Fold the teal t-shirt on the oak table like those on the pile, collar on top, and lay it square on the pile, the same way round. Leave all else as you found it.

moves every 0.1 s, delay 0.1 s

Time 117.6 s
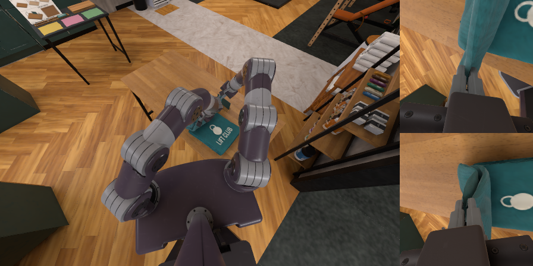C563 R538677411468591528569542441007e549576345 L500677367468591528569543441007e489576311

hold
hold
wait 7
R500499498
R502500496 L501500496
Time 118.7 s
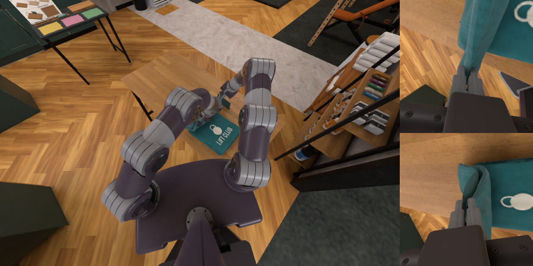C563 R538677411468591528569542441007e549576345 L500677367468591528569542441007e489576311

R504502495499500500500 L504502494499501499500
R506504493499500499500 L506504492
R508505492 L507506491499500499500
R510507490499500498500 L509508490498500498500
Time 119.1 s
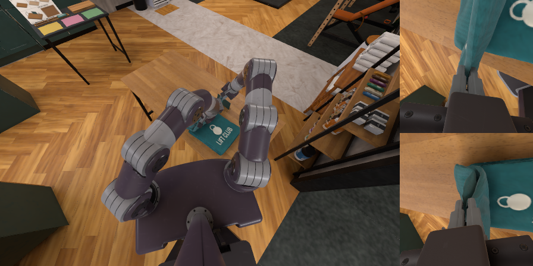C563 R540679409469591527569541440007e550576345 L502679365469591527569541440007e490576311

R511509489498500498500 L511509489498500498500
R512511487498500498500 L513511488498500498500
R514513486498500497500 L514513486498500497500
R515514485498500497500 L514514486498500497500
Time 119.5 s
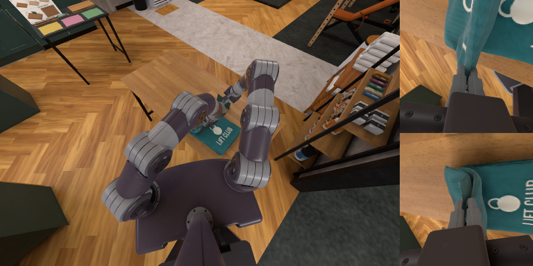C563 R545683405471593524570538439007e553577345 L508683361471593524570538439007e493579310

R515514486498500497500 L514515485498500497500
R515515486498500497500 L515515485498500497500
R514515486498500497500 L514515486498500497500
R514516486498500497500 L514516486498500497500
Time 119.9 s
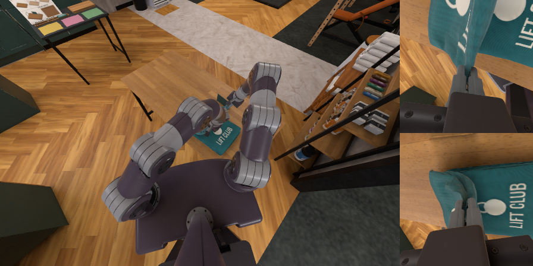C563 R552690399475594521571533438007e556580345 L514690355475594521571533438007e496583309

R514516486498500497500 L514516486498500497500
R514516486498500497500 L514516486498500497500
R514516486 L514517487498500497500
R514516486498500498500 L514517487498500497500
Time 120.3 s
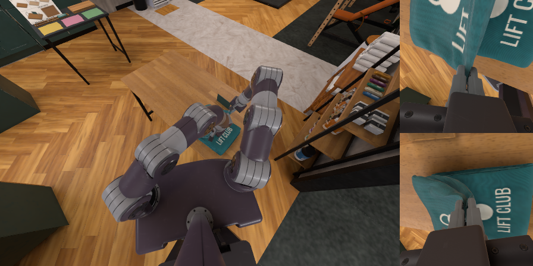C563 R558698394478596519573529438007e559584345 L520697350478596519572529437007e500588307

R514516487498500497500 L514517487498500497500
R514517487498500497500 L513517486
R513517486498500497500 L512517487499500498500
R513518486 L513518487498500497500
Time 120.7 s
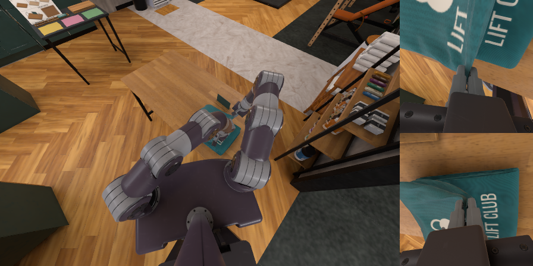C563 R564705389481597516573525437007e563589346 L526705345481597516573525437007e503595306

R513518487499500498500 L513518487498500497500
R512517488499500497500 L512517487498500498500
R512516488498501497500 L512517488498500498500
R511515489 L511515490499500497500
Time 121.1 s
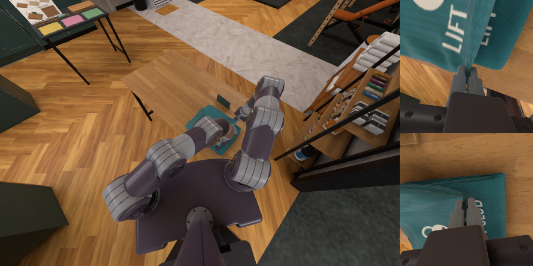C563 R569713384484598514574521436007e566594345 L532713340483598514574521436007e506602304

R509513490499500498500 L509513491499500497500
R508511491499500498500 L508512491
R507509492499500498500 L506510492499500499500
R505507494 L505507494499500499500
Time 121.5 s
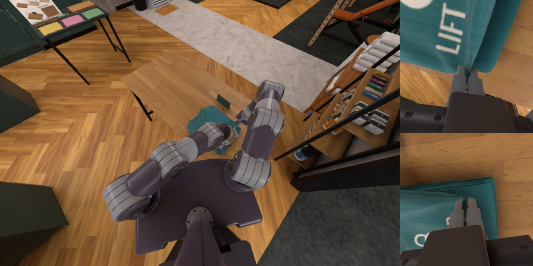C563 R573719380486598512574519436007e569599345 L536719336486598512574519436007e508608302

R503505495499500499500 L504505496
R502502497 L501503497
R500500498500500499500 L500500498500500499500
L499499498
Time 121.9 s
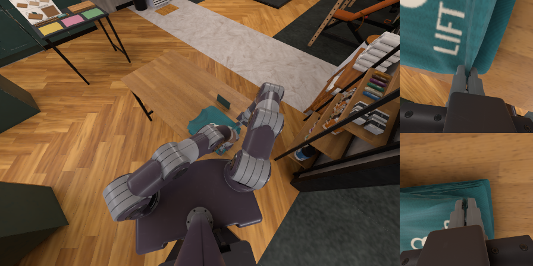C563 R575721379486598511574517436007e570602345 L537721335486598511575518436007e508611302

hold
hold
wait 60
R501503497 L502503498
R502507495 L504506497
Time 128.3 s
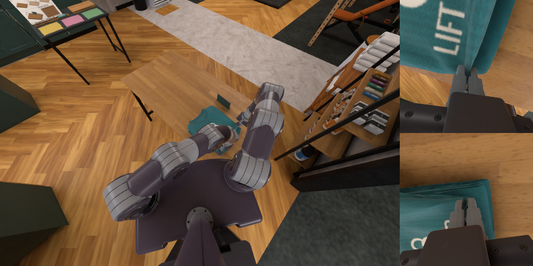C563 R575721379487598511574517435007e570601345 L537721335487598511575517436007e508611302

R503508494 L504508496
R504508494 L503508496
R503506495 L503507496
R502505496 L502506497
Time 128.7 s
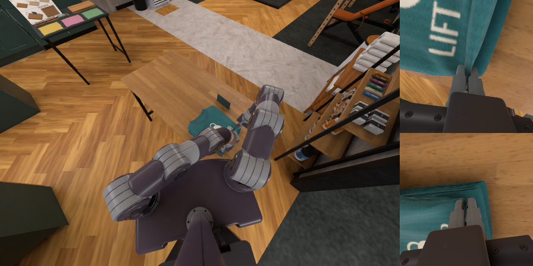C563 R576725378487598511574517435008e571605344 L539725334487598511575518436008e509615301

hold
hold
hold
hold
R500502499500499500510 L498503498499500499510
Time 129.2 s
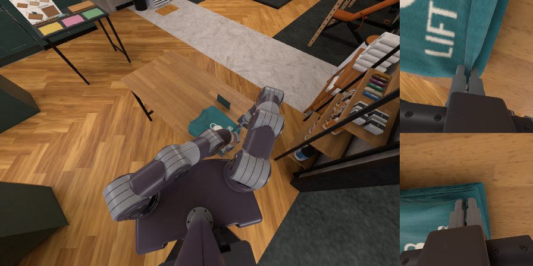C563 R577726377487598512574518436008e572606344 L540726334487598512575518436008e510617300

R500502498500499500514 L498504498499501499514
L499503498
R500498498500500499500 L500499498
R502497496499500498500 L502498495500499499500
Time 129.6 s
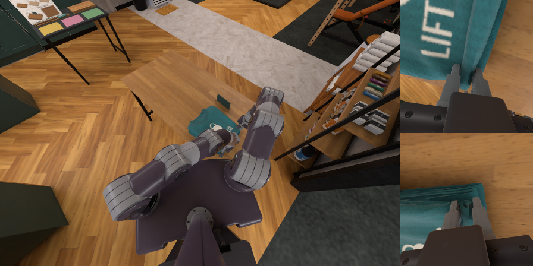C563 R577727377486598511575518436022e572607344 L539727333487599511574517435022e509618300

R505497494 L505498493499500498500
R507497492499500498500 L507498492499500498500
R508498491498500498503 L508497492498500498500
R508497491498500497500 L508497491498500497500
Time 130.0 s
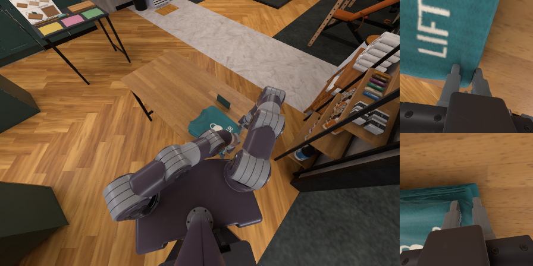C563 R579726375489599510575515436022e573605344 L542727331489599509575514435022e510617299

R508496491497500496503 L508496491497500497506
R507492493497500496500 L507493492497500496500
R505488494497500496504 L505488494497500496510
R501482496497500496500 L501482497497500496500
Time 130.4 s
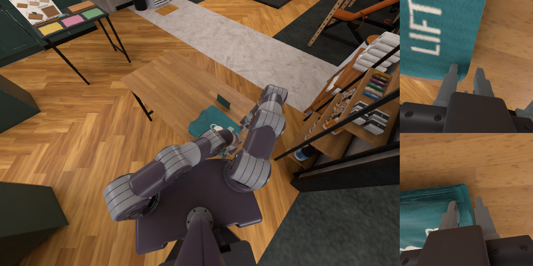C563 R583724372493600506576509435032e574603343 L545725328494600505575508434032e510615299

R498477499497500496504 L498477499497500496504
R495474502497500497500 L495475502497500496500
R493475504497500497500 L493476503497500497500
R495484503 L495484503
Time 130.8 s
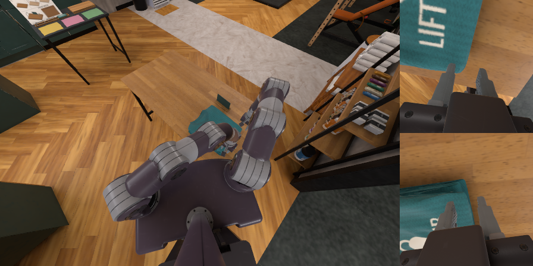C563 R582715372498600501576502435036e571595344 L545715329500600501575501434036e509605301

R498494500499500499500 L497493500499500500500
hold
hold
hold
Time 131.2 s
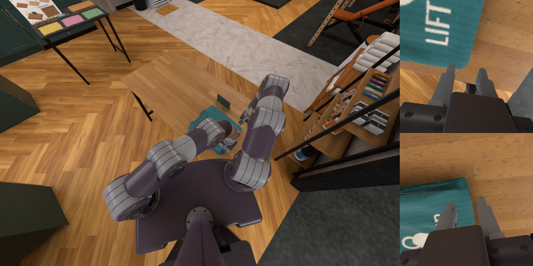C563 R582712373500600500576500435036e569592345 L544712329500600500575500434036e508601302

hold
R498498499
R497498499 L499499500
R498499499
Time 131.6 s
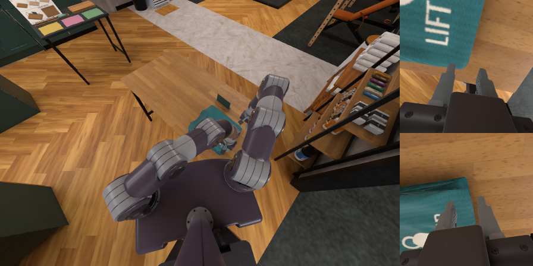C563 R581712373500600500576500435036e569592345 L544713329500600500575500434036e508601302

L499500499
hold
hold
L494495501
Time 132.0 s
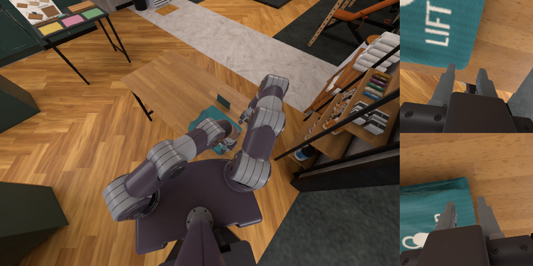C563 R581713373500600500576500435036e569592345 L544713330500600500575500434036e508602302

L489491503500500500505
L484487506
L479484507500500500506
L474481510
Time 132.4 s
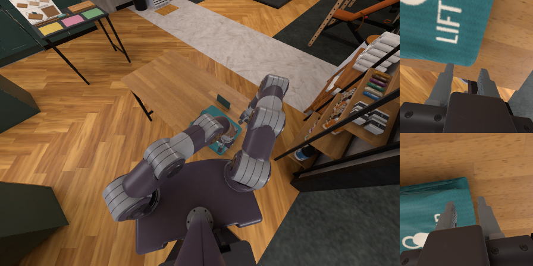C563 R581712373500600500576500435036e569592345 L539709332500600500575500434046e505598304

L471479512500500500505
L467478514
L463477515500499500506
L461477516
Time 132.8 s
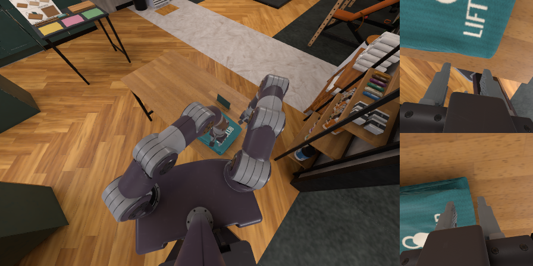C563 R581713373500600500576500435036e569592345 L527700338501600500575499434057e498587308

L461479516500500501505
L460480517
L460482517500500501503
L460484517
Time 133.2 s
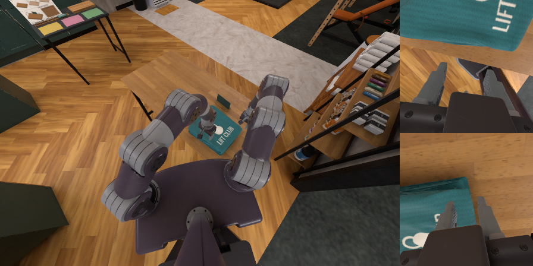C563 R581712373500600500576500435036e569592345 L510692346501600500576499435065e488578312

L459485518500500500503
L458485518
L458486518500500501504
L458487518
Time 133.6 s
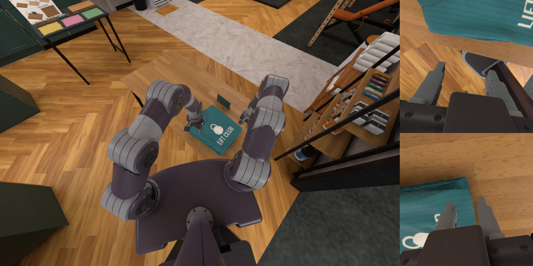C563 R581713373500600500576500435036e569592344 L494686354501600500576499435072e476572316

L458487518500500501503
L458488519
L458489519
L460491517
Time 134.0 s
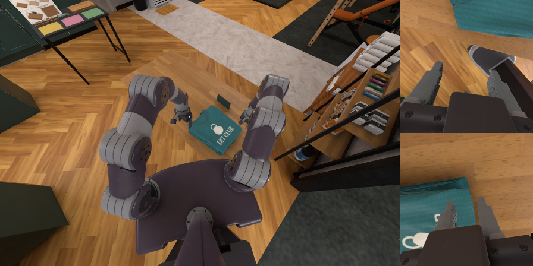C563 R581712373500600500576500435036e569592344 L476681363501600500576499435074e465570319

L464493516500500500504
L469494514
L473495511
L479497508
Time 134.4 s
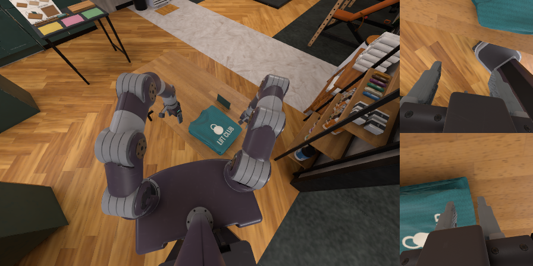C563 R582712373500600500576500435036e570592344 L462678370501600500575499434078e456570321

L484498506
L491498503
hold
L499499499
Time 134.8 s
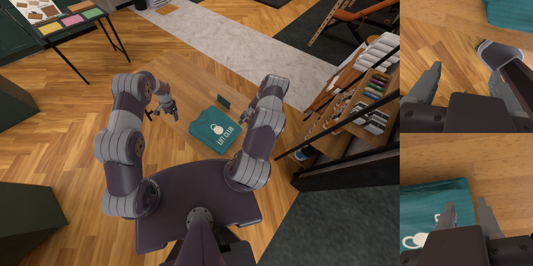C563 R582712373500600500576500435036e570592344 L457678372501600500576499434078e452571322

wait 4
L500499498
hold
hold
hold
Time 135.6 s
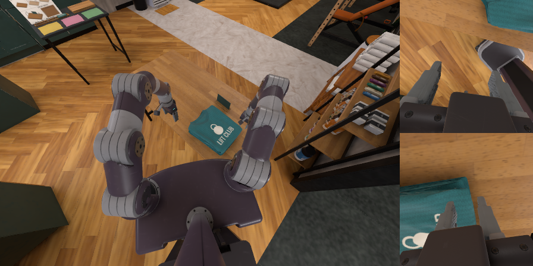C563 R582712373500600500576500435036e570592344 L457678372501600500576499434078e452571322

R501494495500500500503
R503489491500500500509
R505483487
R506479483500501500509
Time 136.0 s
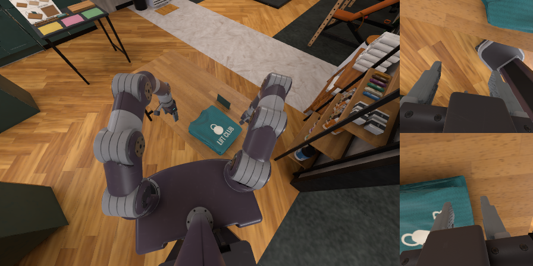C563 R583710370500600500576500435045e570590343 L457678372501600500576499434078e452571322

R508476478
R509474475499500500508
R509473473
R508475472499500500507
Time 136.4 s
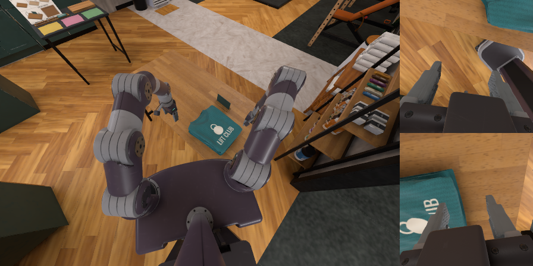C563 R586700362500600500576500435062e573579338 L457678372501600500576499434078e452571322

R508476471
R508476470500500500507
R508477468
R507479468499500500507
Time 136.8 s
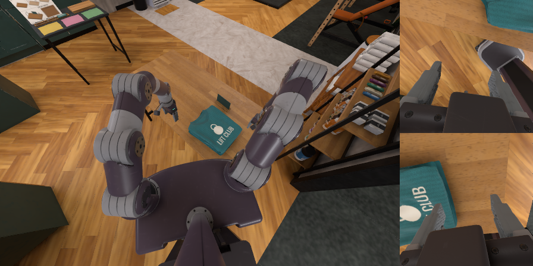C563 R589690350500600500576500435076e576568330 L457678372501600500576499434078e452571323

R507479467
R507480467499500500504
R505483469
R504486472500500500503
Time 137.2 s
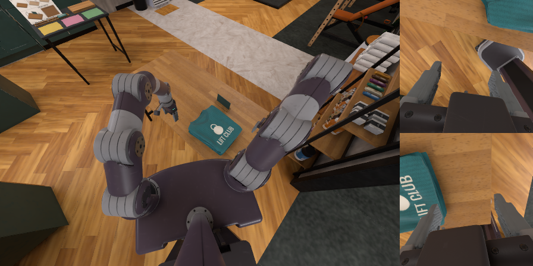C563 R592682337500600500576500434087e578559321 L457678373501600500576499434078e452571323

R503489478
R502492484
R501495491
hold
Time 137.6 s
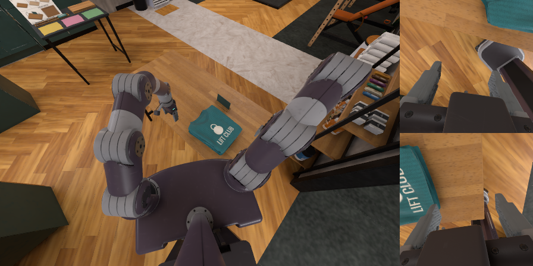C563 R594678329500600500576501435090e579554314 L457678373501600500576499434078e452571323

hold
hold
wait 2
R500499498
hold
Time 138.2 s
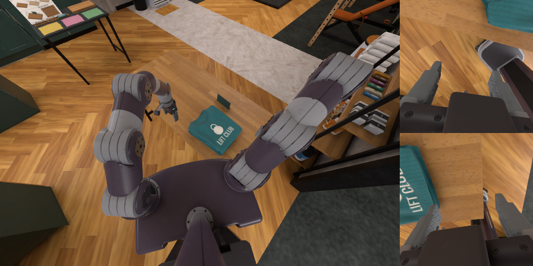C563 R594678329500600500576500434090e579553313 L457678373501600500576499434078e452571323

hold
hold
hold
hold
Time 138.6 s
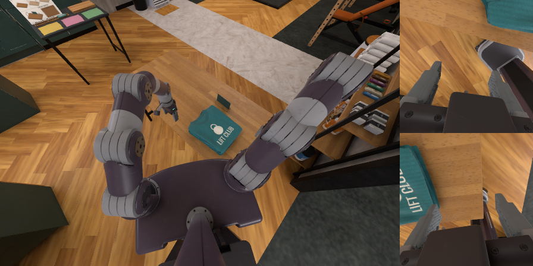C563 R594678329500600500576500434090e579554313 L457678373501600500576499434078e452571323

hold
hold
hold
hold
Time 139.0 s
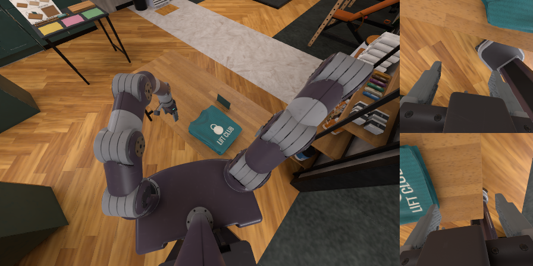C563 R594678329500600500576500434090e579554313 L457678373501600500576499434078e452571323

done
